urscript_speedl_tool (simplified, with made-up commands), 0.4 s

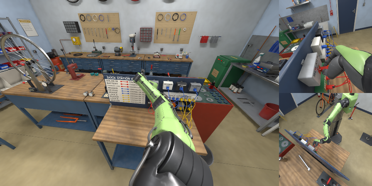R 130 453 730, 18 72 67, 92 11 -37, 0, tips 12 37 123, 16 59 125, 6 45 63, -10 43 56. Base. Head -60 36. Camera 792, 0 58 82, 100 0 0

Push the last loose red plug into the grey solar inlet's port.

speedl(in_tool([0.002, 0.000, 0.004, 0.00, -0.03, 0.08]), a=5)
rq_move(255)
set_thumb([-0.001, -0.001, 0.001])
set_index([0.000, 0.000, 0.000])
set_middle([0.000, 0.000, 0.000])
set_ring([0.000, 0.000, 0.000])
set_base([0.000, 0.000, 0.000])
set_head([0.00, 0.00])
